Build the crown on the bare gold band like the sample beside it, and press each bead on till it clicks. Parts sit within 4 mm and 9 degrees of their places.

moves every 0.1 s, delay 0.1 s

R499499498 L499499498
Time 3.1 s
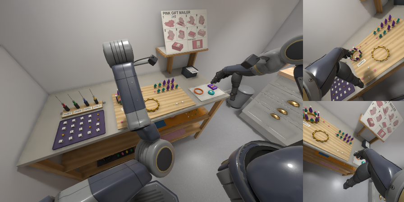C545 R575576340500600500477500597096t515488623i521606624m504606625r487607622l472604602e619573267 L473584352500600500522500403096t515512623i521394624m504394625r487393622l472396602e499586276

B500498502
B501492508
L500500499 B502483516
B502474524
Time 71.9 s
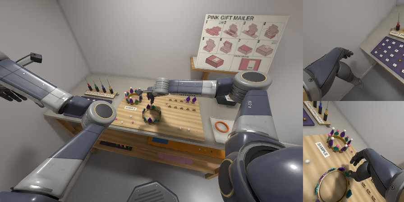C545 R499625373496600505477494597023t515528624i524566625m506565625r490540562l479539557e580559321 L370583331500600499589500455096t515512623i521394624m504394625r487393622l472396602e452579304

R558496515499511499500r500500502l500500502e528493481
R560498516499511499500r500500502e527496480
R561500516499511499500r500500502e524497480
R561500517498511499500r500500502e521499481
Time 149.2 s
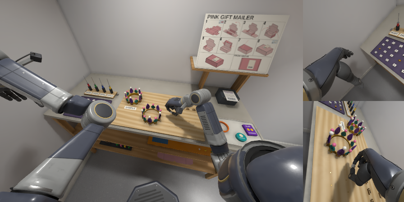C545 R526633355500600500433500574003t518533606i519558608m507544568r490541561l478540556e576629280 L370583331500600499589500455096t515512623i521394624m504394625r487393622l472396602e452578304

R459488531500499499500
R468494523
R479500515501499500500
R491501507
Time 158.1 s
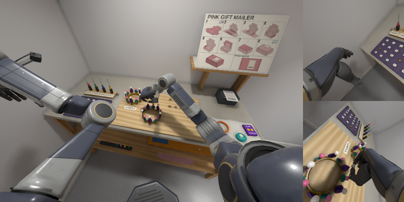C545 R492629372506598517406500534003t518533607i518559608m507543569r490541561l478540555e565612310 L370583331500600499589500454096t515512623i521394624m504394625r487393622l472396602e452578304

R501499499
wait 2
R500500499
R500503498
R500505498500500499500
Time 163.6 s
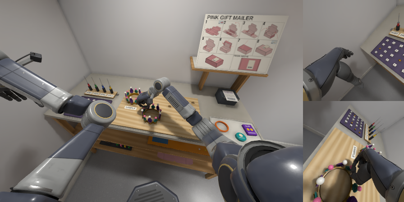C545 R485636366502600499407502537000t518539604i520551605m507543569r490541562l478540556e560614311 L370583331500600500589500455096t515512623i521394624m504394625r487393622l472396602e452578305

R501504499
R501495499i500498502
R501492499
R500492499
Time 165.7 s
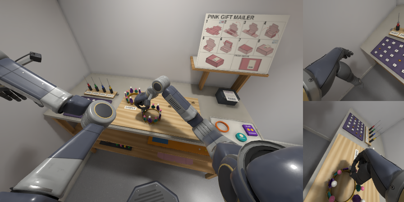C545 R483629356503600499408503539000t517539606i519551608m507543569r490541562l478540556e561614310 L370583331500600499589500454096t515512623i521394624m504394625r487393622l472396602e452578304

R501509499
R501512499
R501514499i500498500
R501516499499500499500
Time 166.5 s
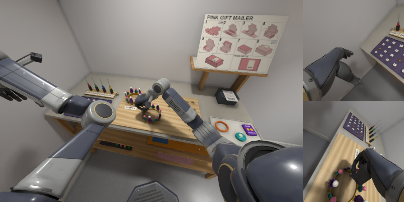C545 R483631357502600500408502539000t517539603i520551605m507543569r490541562l478540556e561616309 L370583331500600500589500454096t515512623i521394624m504394625r487393622l472396602e452578305

R501493496500492499500
R502493492500483500500
R504496488500473500500
R505501486500465500500
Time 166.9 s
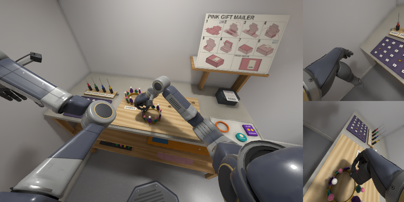C545 R483629355504600499404504527000t517539606i519551608m507543569r490541562l478540556e561614310 L370583331500600499589500454096t515512623i521394624m504394625r487393622l472396602e452578304

R505505486500461500500
R505508486500462500500
R504507489500469500500
R503506491500478500500
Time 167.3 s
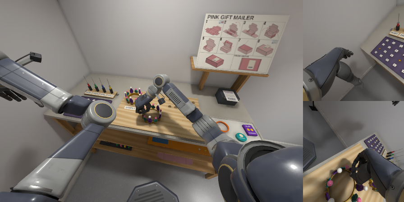C545 R486631349504600501404504472000t517539606i519551608m507543569r490541562l478540556e560610313 L370583331500600499589500454096t515512623i521394624m504394625r487393622l472396602e452578304

R502503495500488500500
hold
R500500499
hold
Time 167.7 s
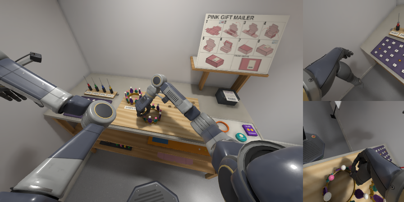C545 R486633347503600502412504453000t517539606i519551608m507543569r490541562l478540556e558609314 L370583331500600499589500454096t515512623i521394624m504394625r487393622l472396602e452578304

hold
hold
R501502499
R501505499
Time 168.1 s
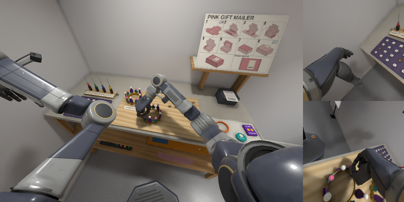C545 R486633347503600502412504453000t517539606i519551608m507543569r490541562l478540556e558609314 L370583331500600499589500454096t515512623i521394624m504394625r487393622l472396602e452578304

R501508500
R501511500e502502499
R501514500e502503498
R502517500i500498500e501504497
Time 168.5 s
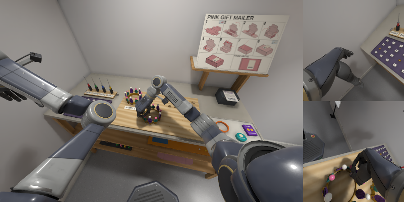C545 R486635348503600502412503453000t517539605i520550606m507543569r490541562l478540556e559610314 L370583331500600500589500454096t515512623i521394624m504394625r487393622l472396602e452578305

R502516500
R502513500
R502504500
R503494499
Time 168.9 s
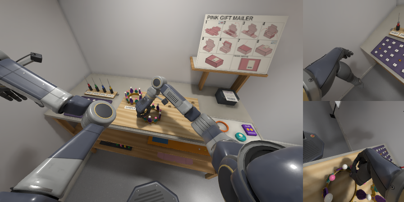C545 R486636348502600502412503453000t517539603i520551604m507543569r490541562l478540556e559610315 L370583331500600500589500454096t515512623i521394624m504394625r487393622l472396602e452579305

R509484494500497500500
R516476489500494500500i500498500
R519483487500493500500
R516494489500494500500
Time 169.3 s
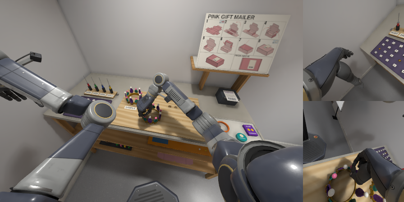C545 R490630345503600502414504449000t517539606i519551607m507543569r490541562l478540556e561608314 L370583331500600499589500454096t515512623i521394624m504394625r487393622l472396602e452578304

R509500494500496500500
R503500498
hold
hold
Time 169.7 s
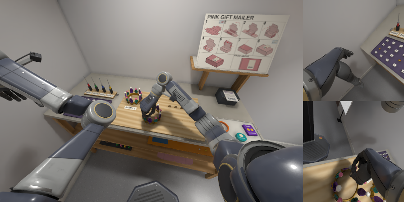C545 R494629343503600502417503444000t517539606i519551608m507543569r490541562l478540556e563609313 L370583331500600499589500454096t515512623i521394624m504394625r487393622l472396602e452578304

hold
hold
hold
R500500499
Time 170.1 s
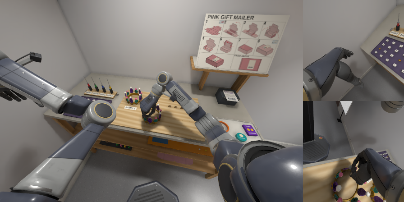C545 R494629343503600502417504444000t517539606i519551608m507543569r490541562l478540556e563609313 L370583331500600499589500454096t515512623i521394624m504394625r487393622l472396602e452578304

hold
R500501499
R500502499
R500505499
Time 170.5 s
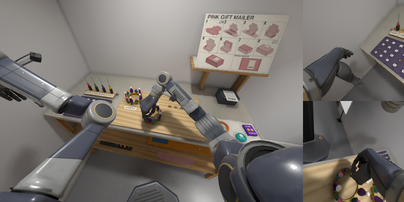C545 R494629343503600502417504444000t517539606i519551608m507543569r490541562l478540556e563609313 L370583331500600499589500454096t515512623i521394624m504394625r487393622l472396602e452578304

R500510499
R500512500
R501515500i500499500
R501516500
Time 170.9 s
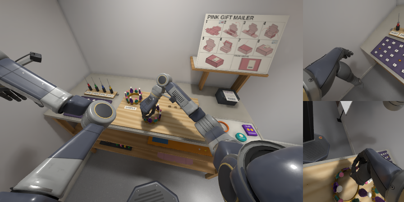C545 R494631343502600502417503444000t517539605i520550606m507543569r490541562l478540556e563610313 L370583331500600500589500454096t515512623i521394624m504394625r487393622l472396602e452578305

R501515501
R501511501i500497502
R501501500
R502493499499503499500i500499502
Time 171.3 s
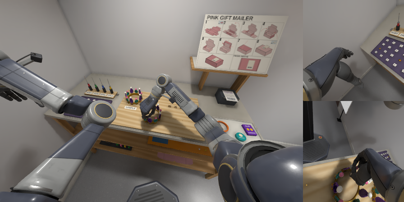C545 R494632344502600502417503444000t517539603i520550604m507543569r490541562l478540556e563610314 L370583331500600500589500454096t515512623i521394624m504394625r487393622l472396602e452579305

R503491499500508500500
R505491499501516501500e511503494
R508493499500524500500
R510496500500530500500
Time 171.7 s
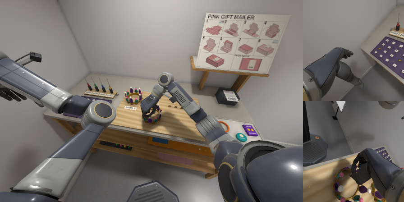C545 R495628343503600502411504455000t517539606i520551607m507543569r490541562l478540556e565610311 L370583331500600499589500454096t515512623i521394624m504394625r487393622l472396602e452578304

R510499501500533500500
R510501501500534500500
R510502501500535500500
R509504501500534500500
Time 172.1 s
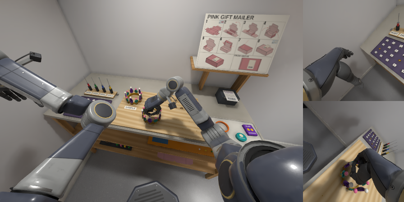C545 R499628344504600500400504502000t517539606i520551607m507543569r490541562l478540556e570617303 L370583331500600499589500454096t515512623i521394624m504394625r487393622l472396602e452578304

R509506501500532500500
R508508500501528500500
R506510500501520500500
R503509500500512500500e500506490
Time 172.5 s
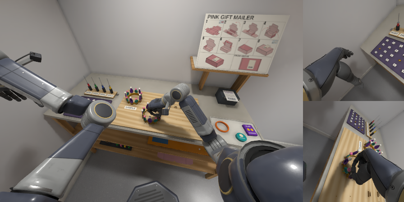C545 R503631345503600498412503548000t517539606i520551607m507543569r490541562l478540556e570625294 L370583331500600499589500454096t515512623i521394624m504394625r487393622l472396602e452578304

R501505499
hold
hold
R501502499
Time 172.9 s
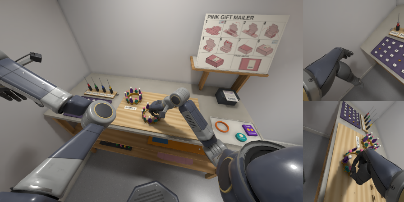C545 R504633345502600498418503557000t517539606i520551607m507543569r490541562l478540556e570627290 L370583331500600499589500454096t515512623i521394624m504394625r487393622l472396602e452578304

R502505499
R501509500
R500511500
R500514499500500499500i500498500
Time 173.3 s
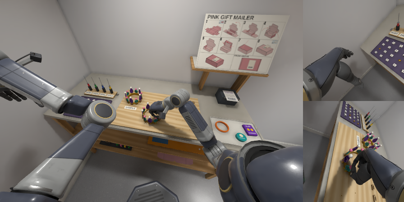C545 R504635345502600498418503557000t517540605i520551607m507543569r490541562l478540556e570628289 L370583331500600499589500454096t515512623i521394624m504394625r487393622l472396602e452578304

R500516500
R501516500
R501513499
R501504498
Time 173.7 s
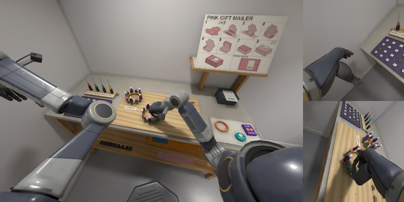C545 R504636346502600499418502557000t517539603i520551604m507543569r490541562l478540556e570628289 L370583331500600500589500454096t515512623i521394624m504394625r487393622l472396602e452579305

R503493499
R508483505499501500500
R514476511500502500500
R515483512
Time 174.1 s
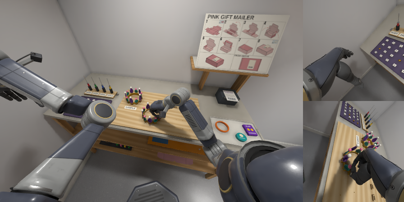C545 R506633346503600498418504558000t517539606i519551607m507543569r490541562l478540556e571626291 L370583331500600499589500454096t515512623i521394624m504394625r487393622l472396602e452578304

R513494510501501500500
R508500506
hold
hold
